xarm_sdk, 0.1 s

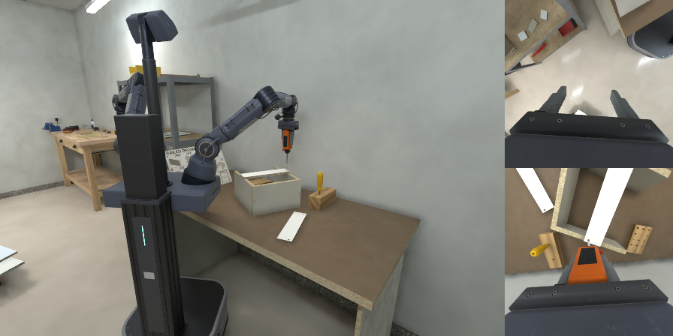R 378 -562 341, -1 1 -100, 58 81 0, 42. L 433 462 358, 11 8 -99, -93 -34 -13, 84. Base. Camera -1061 -566 597, 95 14 -27, 14 -99 -1
right.set_servo_cartesian([378.3, -562.1, 340.8, 179.9, -0.6, 144.2])
right.set_gripper_position(323)
left.set_servo_cartesian([432.7, 462.4, 358.1, -172.2, 2.0, -69.9])
left.set_gripper_position(651)
base.move(0.0, 0.0, 0.0)

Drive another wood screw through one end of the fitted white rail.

right.set_servo_cartesian([397.4, -540.1, 363.8, 180.4, -0.5, 146.2])
right.set_gripper_position(246)
left.set_servo_cartesian([431.7, 463.2, 357.3, -172.3, 1.9, -69.9])
base.move(-0.2, 0.1, 0.0)
